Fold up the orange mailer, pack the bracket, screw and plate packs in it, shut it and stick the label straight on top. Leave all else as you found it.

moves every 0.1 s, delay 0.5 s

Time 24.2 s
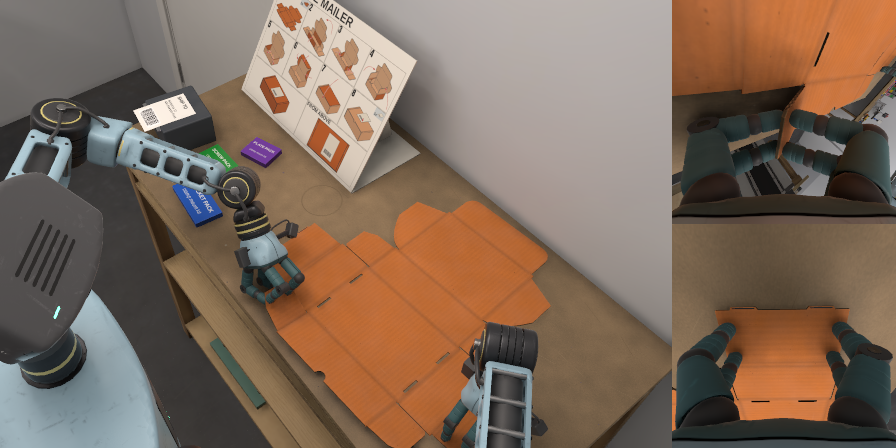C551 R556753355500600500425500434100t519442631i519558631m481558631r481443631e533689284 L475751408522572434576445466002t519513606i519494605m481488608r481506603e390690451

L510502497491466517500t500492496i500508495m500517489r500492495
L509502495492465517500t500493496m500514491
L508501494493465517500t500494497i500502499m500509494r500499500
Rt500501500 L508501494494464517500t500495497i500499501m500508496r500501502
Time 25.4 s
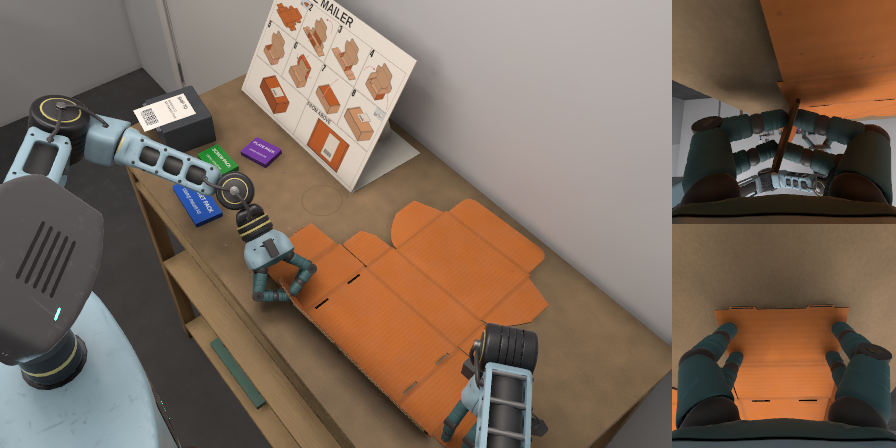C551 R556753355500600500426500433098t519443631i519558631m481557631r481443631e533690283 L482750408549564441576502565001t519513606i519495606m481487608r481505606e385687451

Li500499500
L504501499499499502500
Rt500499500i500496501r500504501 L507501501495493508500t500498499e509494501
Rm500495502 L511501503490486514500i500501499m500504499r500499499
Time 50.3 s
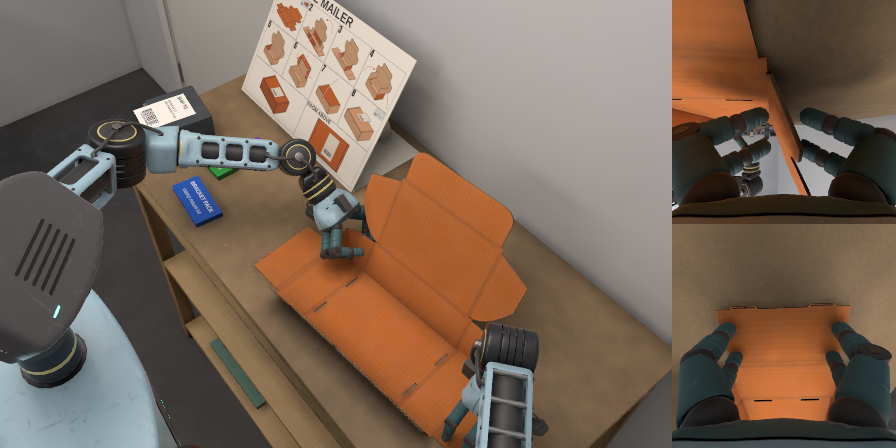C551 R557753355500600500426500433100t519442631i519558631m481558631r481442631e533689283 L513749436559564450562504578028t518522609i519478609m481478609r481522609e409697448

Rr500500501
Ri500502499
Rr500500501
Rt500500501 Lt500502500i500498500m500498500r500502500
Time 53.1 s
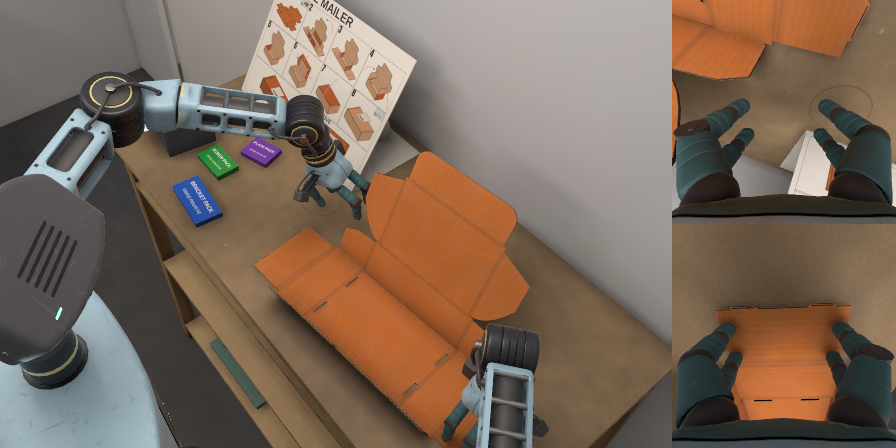C551 R557753355500600500426500433100t519442631i519558631m481558631r481442631e533689283 L504744459530595504421523557070t519543629i519457629m481457629r481543629e413676448

Rt500501500 L490504454494507513500e515497495
Ri500501499m500498500 L498503453496503515500
Rr500500501 L509503455498501514500
L520503458500501512500
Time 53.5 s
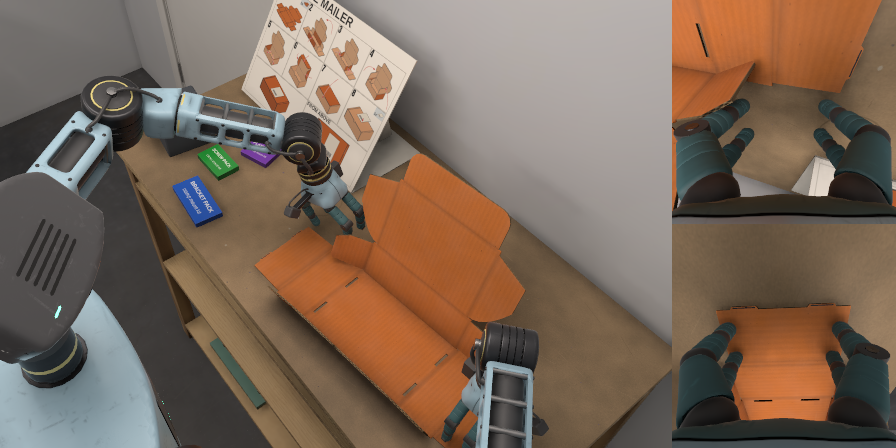C551 R557753356500600500425500433100t518442631i519558632m481558632r481442631e533688284 L498749448524597493430522568069t519543629i519457629m481457629r481543629e411677449

L531503465501501508500
Rr500500501 L539503472
L534502481500500502500m500498500
L521500490
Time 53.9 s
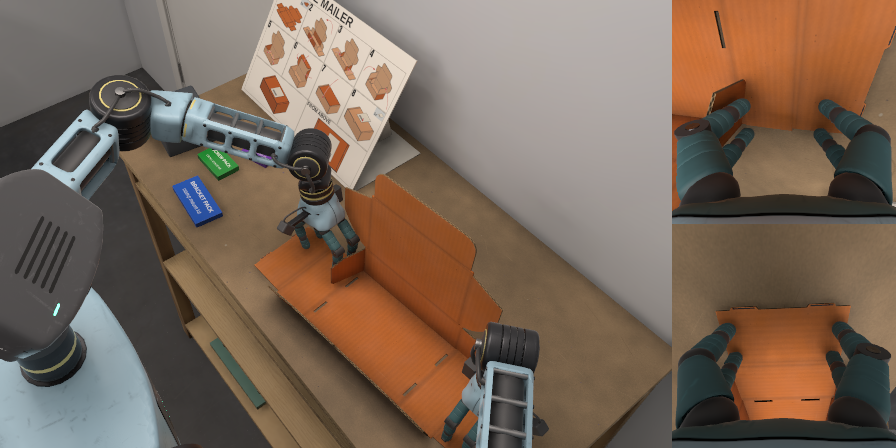C551 R557753355500600500425500434100t518442631i519558631m481558631r481442630e533689284 L496750433508599487431515571069t519543629i519458629m481458629r481543629e418676447

L503488497504500497500m500497500
L489471501508500492500
L480454500508500492500m500498500
L475442498503500496500
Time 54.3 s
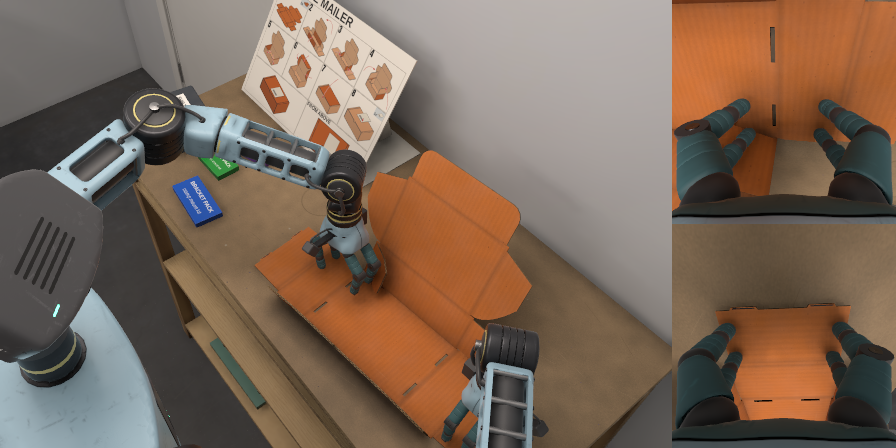C551 R557753355500600500425500434100t518442631i519558631m481558631r481442631e533689283 L506750423501599487431510572069t519543629i519457629m481459629r481543629e433678439

L464451494499500499500
L450469489496500499500m500500501
Rt501502501i500500501 L438487486495500497500m500501500
Rm500498502 L431496484494500497500e432499518
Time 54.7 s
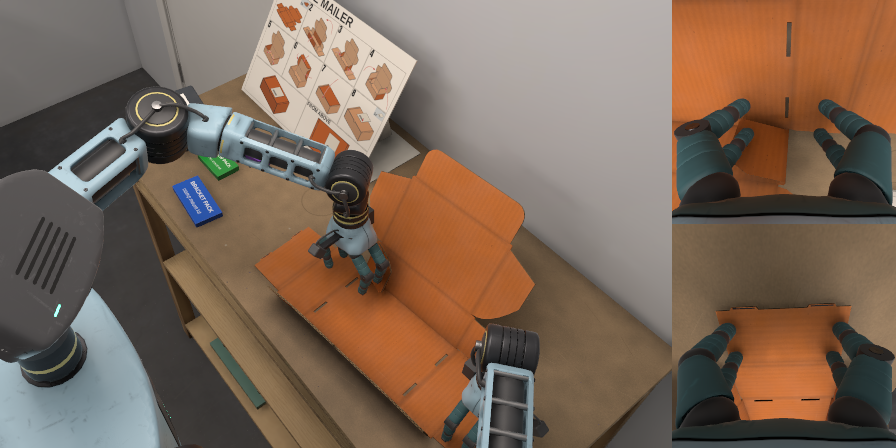C551 R557753355500600501425500434100t518442631i519558631m481558631r481442631e533689283 L505743423507600493432510572069t519543629i519457629m481457629r481543629e428672441

L429499482494500496500
L429500481494500497500
Rr500499500 L435509480491500499500
Rt501502500 L443523481489500502500
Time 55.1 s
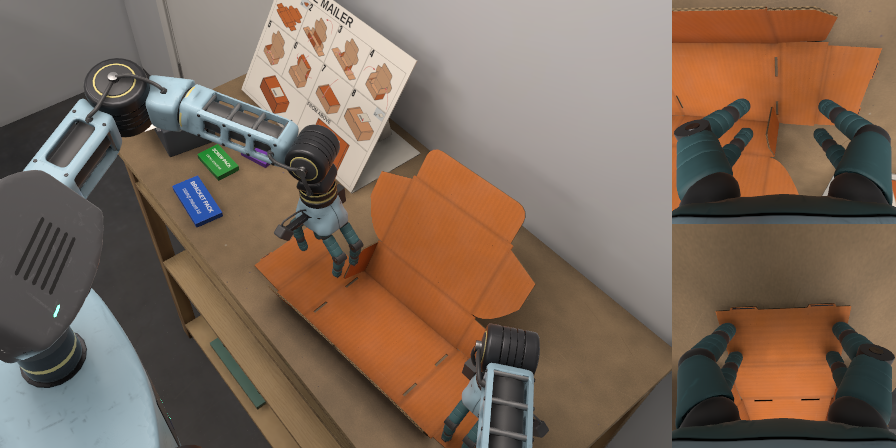C551 R557753355500600501425500434100t518442631i519558631m481558631r481442631e533689283 L490730420510599491432513572069t519543629i519457629m481456630r481543629e413666447

L461541487
Rm500498500 L478555496498500501500
L499549507505501497500
L517530517510501492500e508506501
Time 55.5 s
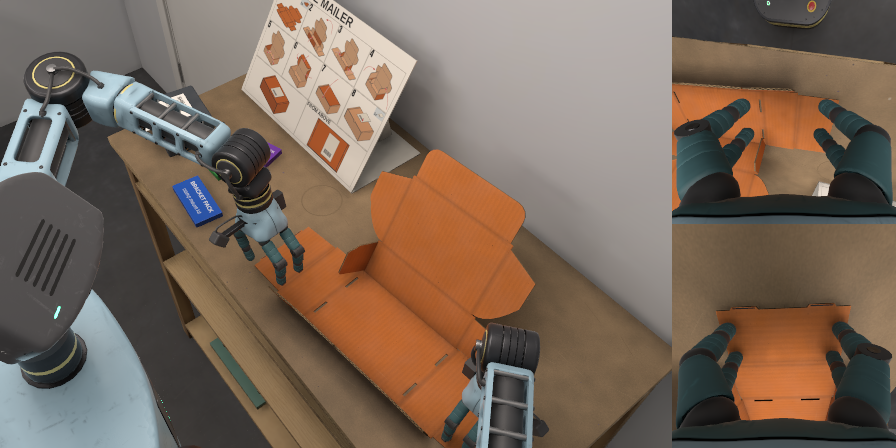C551 R557753355500600500425500434100t518442631i519558631m481558632r481442631e533689283 L467731414515598485433522571069t519543629i519457629m481457629r481543629e389669451

L531513522511500491500e516497502
L539504522509500494500
Rt500502501 L544502519506499498500
L547501515505499501500
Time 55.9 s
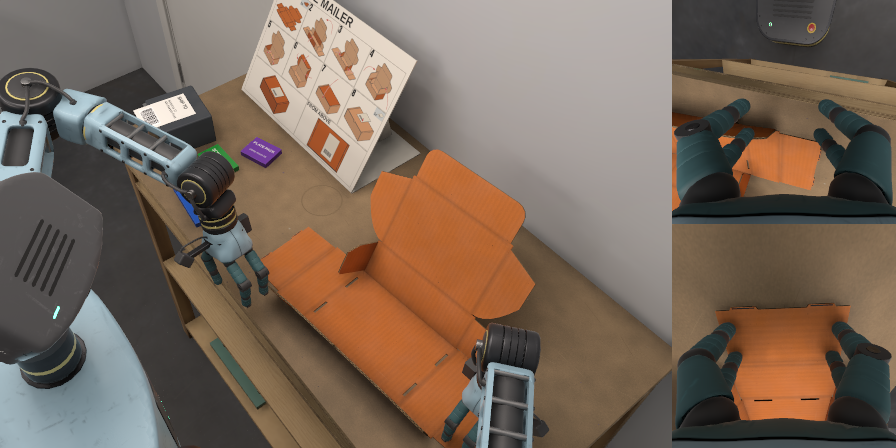C551 R557753355500600500425500434100t519442631i519558631m481558631r481442631e533689283 L458747413516597481433524570069t519543629i519457629m481457629r481543629e381676451

L548502507505499503500
Rm500499501 L548503499506499504500m500499500
Rr500501500 L545503487506499505500
L540503476505499505500
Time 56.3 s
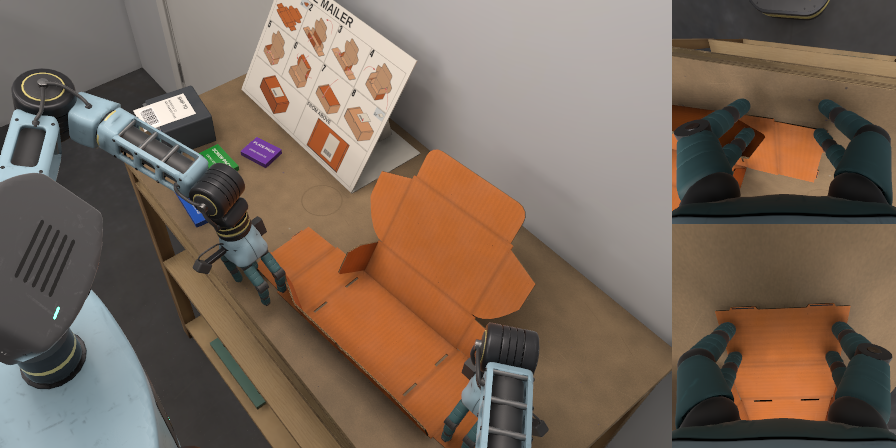C551 R556753355500600500425500434100t519442631i519558631m481558631r481442631e533689284 L468749420522597490435522572069t519543629i519457629m481457629r481543629e388675451

L532503466503499504500e551497483
Rt499501501 L524502459502500503500i500499500e543497483
Ri500499500 L515501466e529497487
L508500479i500498500
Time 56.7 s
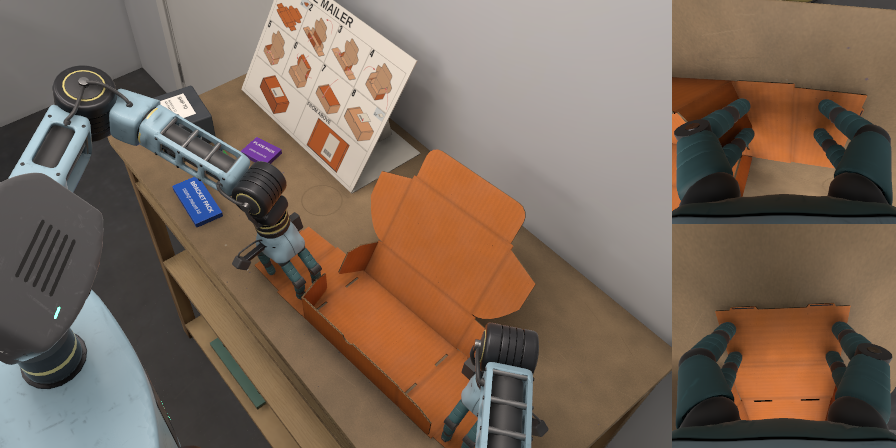C551 R557753355500600500425500434100t519442631i519558631m481558631r481442631e533689283 L483750421517598496433515573069t519543629i519458629m481457629r481543629e406674450

L504486498499500501500
Rt500501500r500499500 L503468514497500503500i500497500
Rm500498500 L504451523495500505500
L505443525495500505500
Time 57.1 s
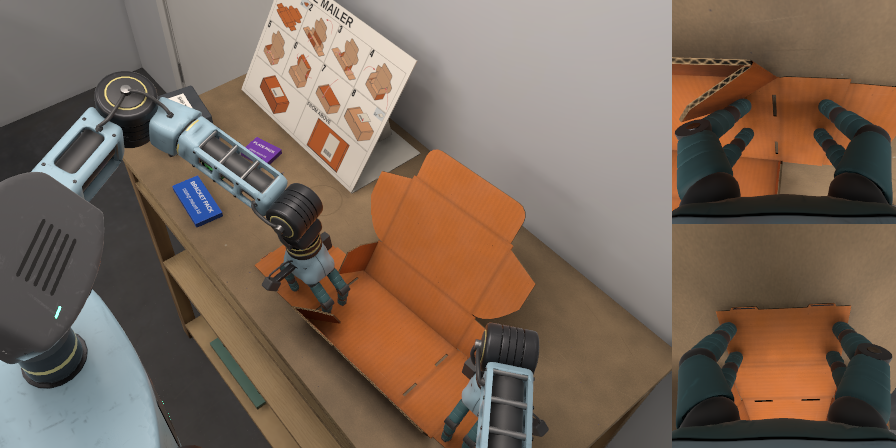C551 R557753355500600500425500434100t519442631i519558631m481558631r481442631e533689283 L492751410513599499432510573068t519543629i519458629m481457629r481543629e421673445

L505453518496500504500i500500501
L503472510i500501500
hold
Rm500498501
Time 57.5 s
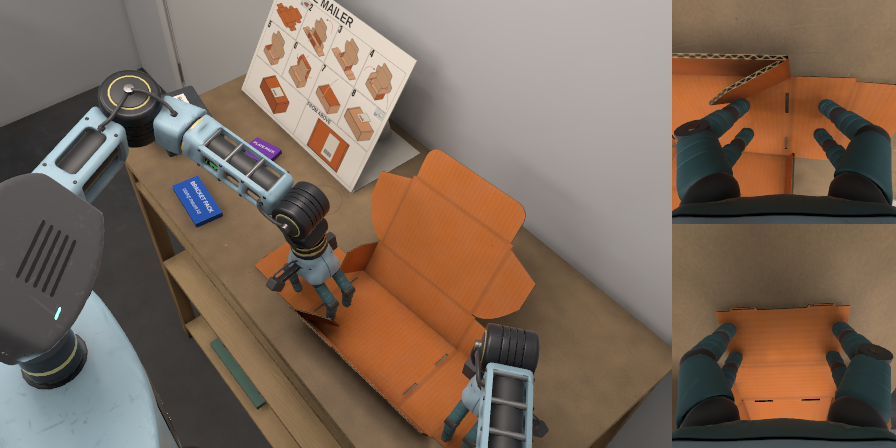C551 R557753355500600500425500434100t518442631i519558631m481558631r481442631e533689283 L493740413510599496432510572070t519543629i519456629m481457629r481543629e420670445

hold
hold
hold
Rm500498502r500500501
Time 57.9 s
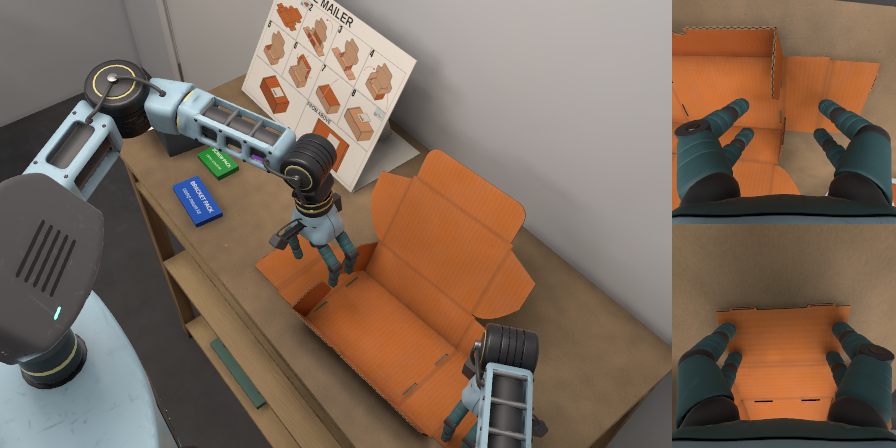C551 R557753355500600500425500434100t518442631i519558631m481558631r481442631e533689283 L494730417507599493431510572070t519543629i519457629m481457629r481543629e418667445

L502501500
Rr500501500
Rt501501501i500499501
hold
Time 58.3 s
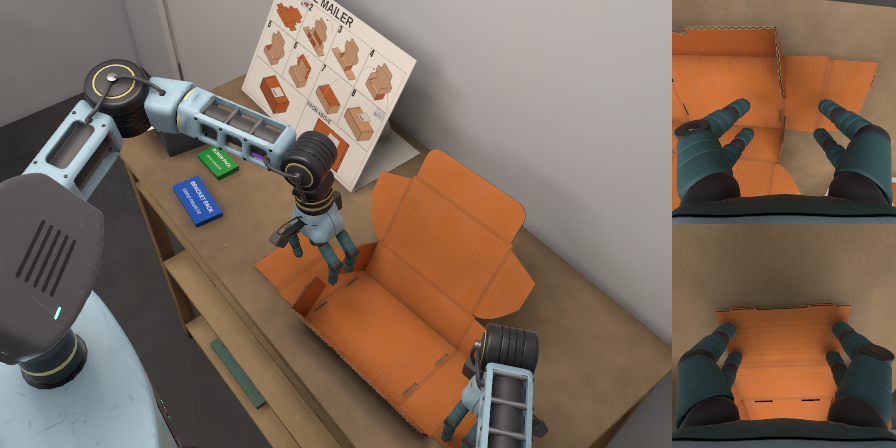C551 R557753355500600500425500434100t518442631i519558631m481558631r481442631e533689283 L494730417507599493431510572069t519543629i519457629m481457629r481543629e418666445

Rm500498501 L501500500
hold
hold
L511519498504500505500t500495494i500507490m500508490r500492490
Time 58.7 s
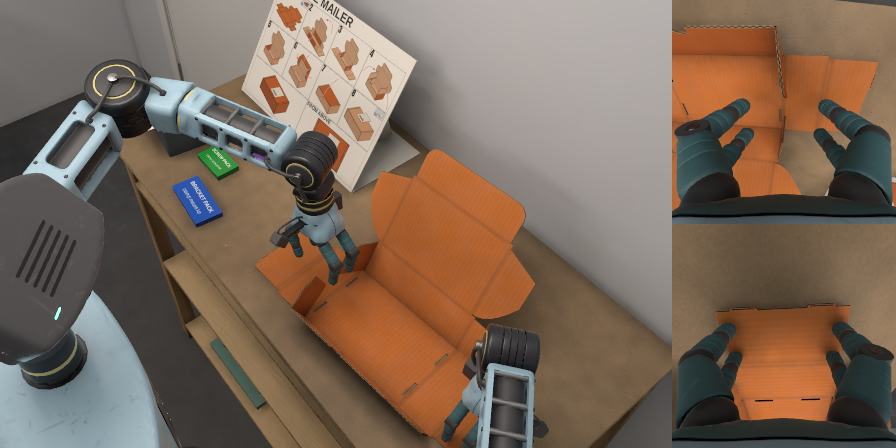C551 R557753355500600500425500434100t519442631i519558631m481558631r481442631e533689283 L494730417507599493431510572069t519543629i519457629m481457629r481543629e419667445

L519535496508500508500t500485483i500515483m500515483r500485483
L519540495t500486484m500514484r500486484
L512534496505500504500t500490488i500510488m500510488r500490488
Rt500501500 L505527498t500493494i500507493m500507493r500493493
Rr500500501 L501524500t500498500i500503499m500503499r500498499
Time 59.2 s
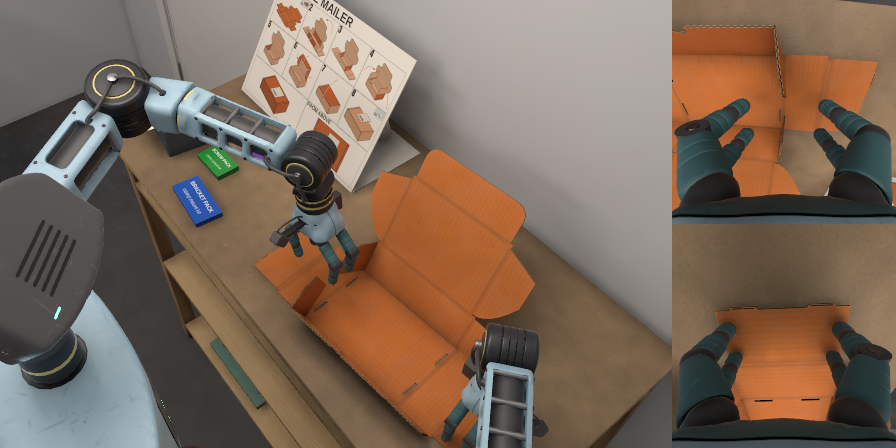C551 R557753355500600500425500434100t519442631i519558631m481558631r481442631e533689283 L494730417507600493431510572069t519543629i519458629m481457629r481543629e420667444

Rm500498500 L501523500t500498498i500501498m500502498r500499498
Ri500499500 L501522500t500498499i500502499m500502499r500498499
L501516499t500499498
Lt500497499i500503499m500503499r500497499
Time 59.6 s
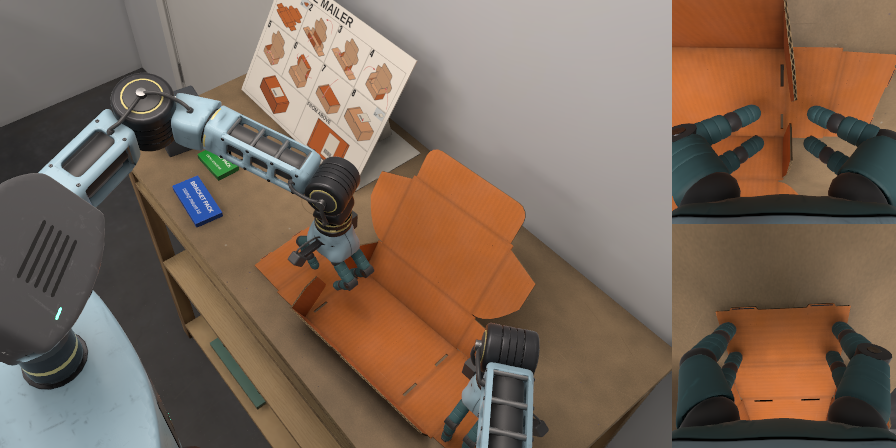C551 R557753355500600500425500434100t519442631i519558631m481558631r481442631e533689283 L499743416499600500431499572035t519526611i519474611m481474611r481526611e429671440

Lt500498499i500503499r500499499
Lt500496499i500505498m500505498r500497498
Lt500495500i500505500m500505500r500495500
Ri500499501 Li500505500m500505500
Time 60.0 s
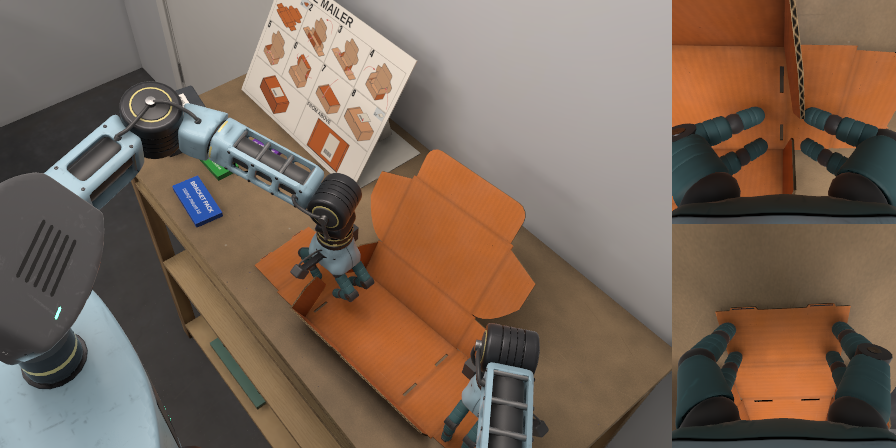C551 R557753355500600500425500434100t519442631i519558631m481558631r481442631e533689283 L499750416499600500431499572031t519523609i519476610m481476610r481524610e430674440

Rm500499501 Lt500496501i500504501m500504501r500496501
Rr500501500 Lt500495500i500505500m500505500r500495500
Lt500495500i500505500m500505500r500495500
Lt500495500i500505500m500505500r500495500
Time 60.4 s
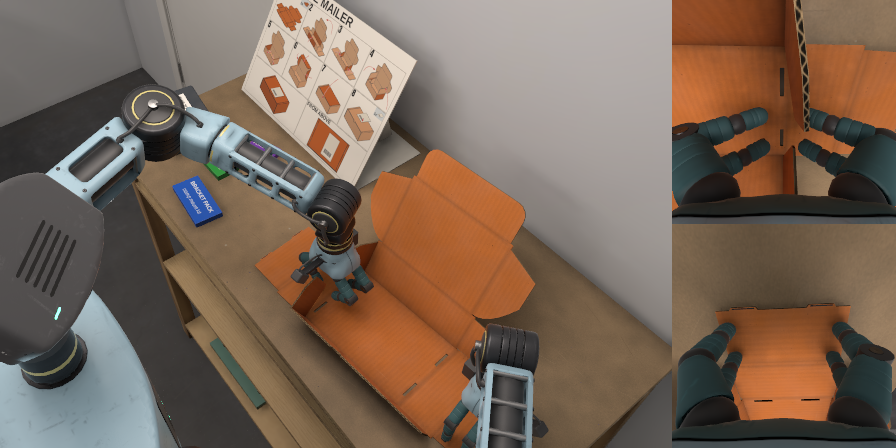C551 R557753355500600500425500434100t519442631i519558631m481558631r481442631e533689283 L499751416500600500431499572024t519520608i519480609m481480608r481522608e430675440

Lt500495500i500505500m500505500r500495500
Ri500498501m500498501 Lt500495500i500505500m500505500r500495500
Lt500495500i500505500m500505500r500495500
Lt500495500i500505500m500505500r500495500
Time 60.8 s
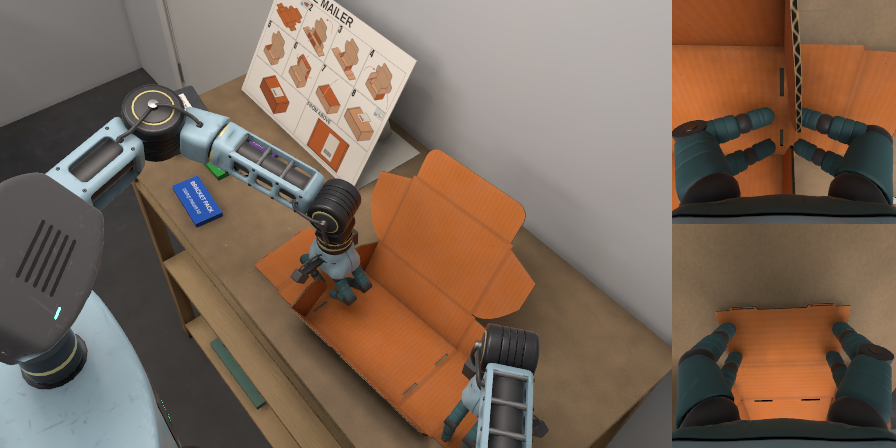C551 R557753355500600500425500434100t519442631i519558631m481558631r481442631e533689283 L499751416500600500431499572011t519513609i519486609m481486609r481515609e430675440

Lt500501500i500499500m500504500r500497500
Lt500499498i500503497m500502498r500498498
L501501500t500497496i500506495m500504496r500496495
L501502500500500501500t500495496i500507494m500505494r500494494
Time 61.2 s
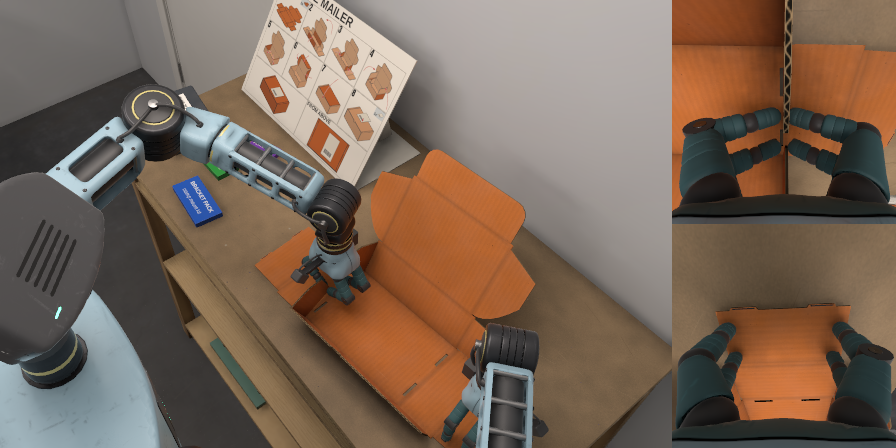C551 R557753355500600500425500434100t519442631i519558631m481558631r481442631e533689283 L499751416500600500431499572001t519508609i519491609m481491609r481511609e430675440

L501505500503500504500i500506496m500505496
L501510500507500507500t500496498r500495497
Rr500501501 L500514499510500509500
L500517499511500510500m500504498
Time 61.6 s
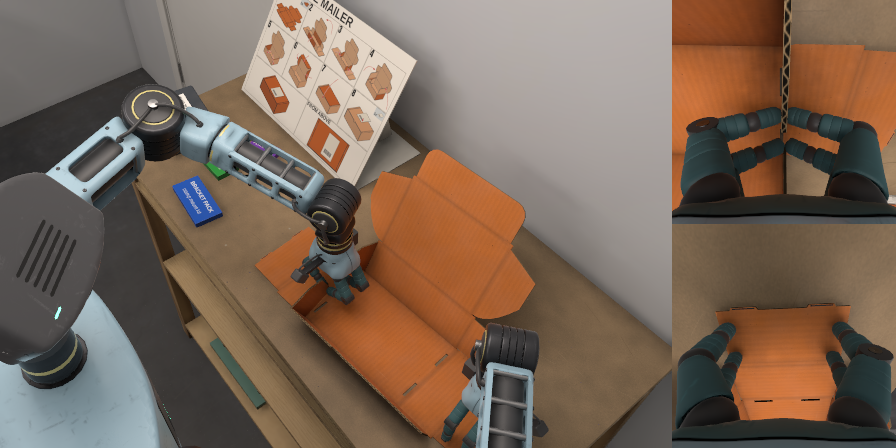C551 R557753355500600500425500434100t519442631i519558631m481558631r481442631e533689283 L499751416500600500431499572000t519507609i519492609m481493609r481509609e430675440

Ri500498501m500498501 L500519500512500511500
Rt500502501 L500519500512500511500
L500519500512501511500
R500513497m500499501 L500518500511501510500
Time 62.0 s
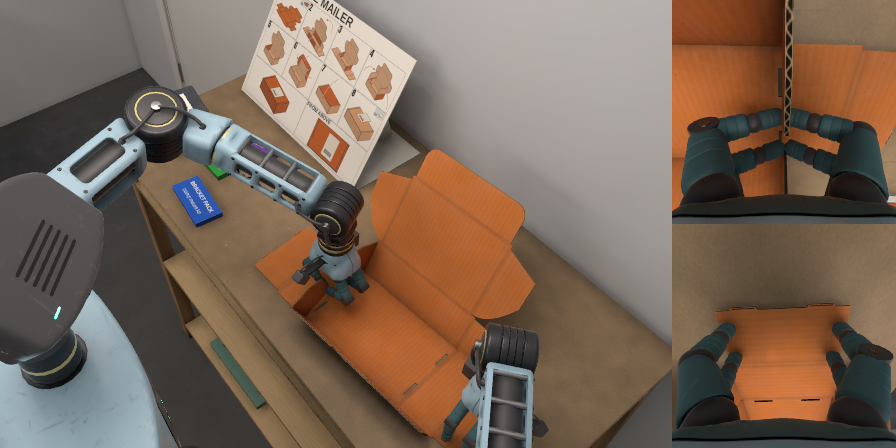C551 R557753355500600500425500434100t519442631i519558631m481558631r481442631e533689284 L499752417495600505431493572000t519507608i519493608m481494607r481508608e434675438

R500504497500499500500 L500513500508500507500t500496497i500504499m500503499r500494496
R501494497500498500500 L499509500505500504500i500504499m500503499
R502483497500497500500 L499509500
R502475498500497500500
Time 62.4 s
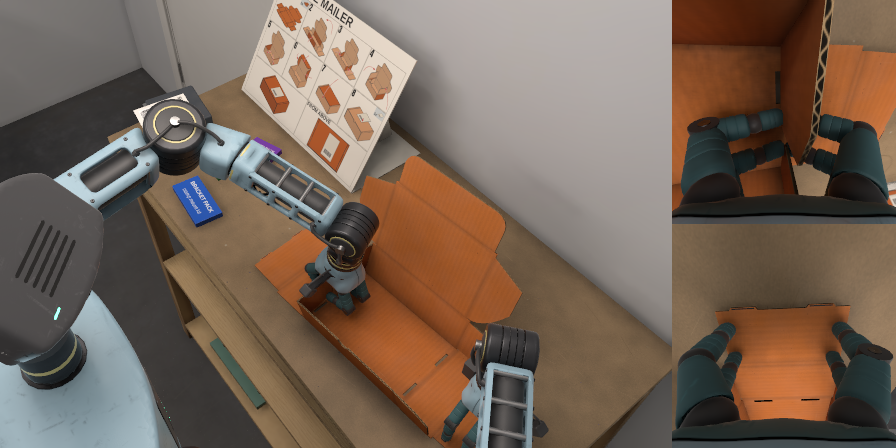C551 R557753355500600500425500434100t519442631i519558631m481558631r481442631e533689283 L498757417483597517433476570000t519507609i519493607m481494607r481509609e442677431

R500478499t500499500i500501500m500501500
Ri500502499m500501499r500500499
Rt500499499
R500499501
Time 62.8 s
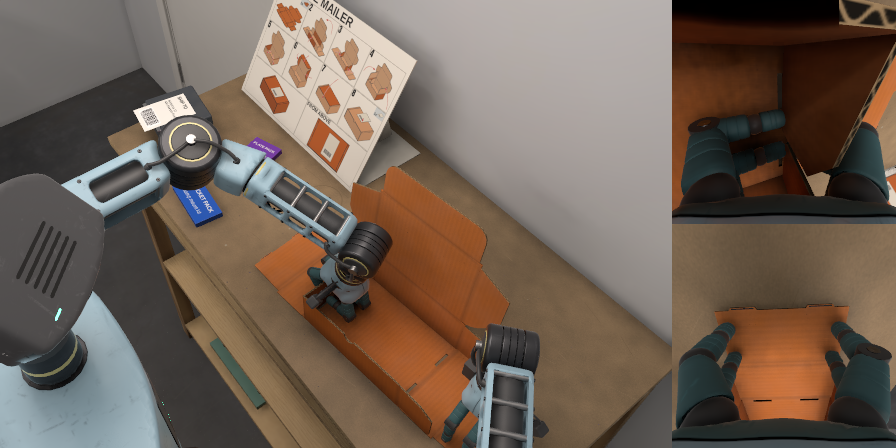C551 R557752355499600500426500433097t519443632i519557632m481557632r481442632e533689283 L498759417476594525435465568000t519508608i519495605m481495605r481509609e445678427

hold
hold
hold
hold
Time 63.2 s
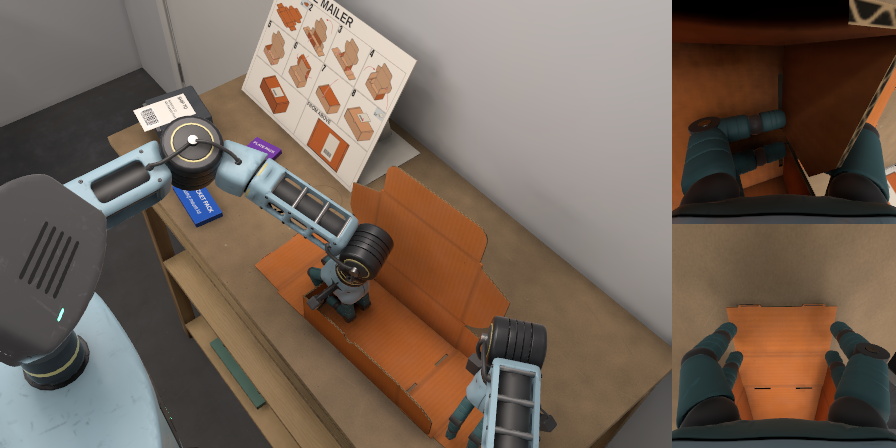C551 R557746354499600500427500431099t519442632i519557631m481558632r481443631e533687282 L498759417476594525435465568000t519508608i519495605m481495605r481509609e445678427

R501501502
hold
R501501502
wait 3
R503498503501514502500t500513500i500488500m500488500r500513500
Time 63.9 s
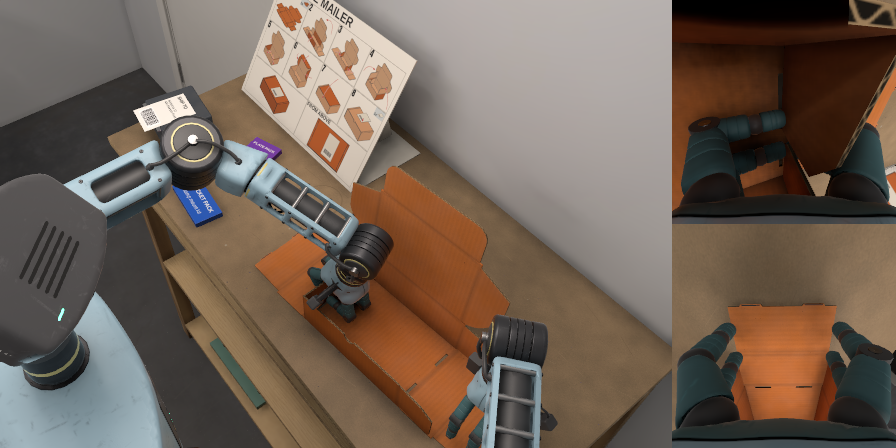C551 R557746354499600500427500431100t519442631i519558631m481558631r481442631e533687282 L498759417476594525435465568000t519508608i519495605m481495605r481509609e445678427

R506496505503528504500
R508494507504539505500t500512498i500488500m500488500r500512498
R509493507505542506500t500502500i500496500m500496500r500504500
R509493507505543506500t500507500i500489500m500489500r500511500
R509493507505544506500t500502500i500498500m500498500r500503500
